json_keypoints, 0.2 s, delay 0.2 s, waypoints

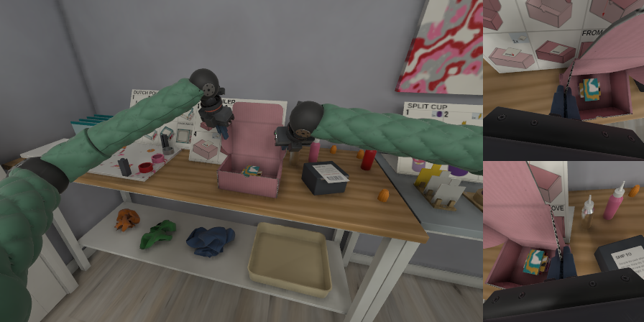R 815 32 158, 69 23 -68, 31 -95 0, 2. L 823 259 175, 40 -13 -91, -31 -95 0, 2. Base. Camera 152 24 447, 85 21 -47, 24 -97 0
{"right": {"points": [731.7, 4.5, 240.3, 811.2, 42.5, 158.1, 818.2, 21.3, 158.1]}, "left": {"points": [774.9, 274.4, 284.3, 819.4, 248.1, 175.4, 826.3, 269.4, 175.4]}, "base": [0.0, 0.0, 0.000]}

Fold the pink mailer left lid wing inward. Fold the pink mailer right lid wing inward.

{"right": {"points": [723.8, 47.0, 238.9, 811.8, 58.5, 157.5, 812.1, 38.5, 157.5]}, "left": {"points": [768.4, 245.7, 283.4, 819.7, 234.8, 175.0, 820.1, 254.8, 175.0]}}
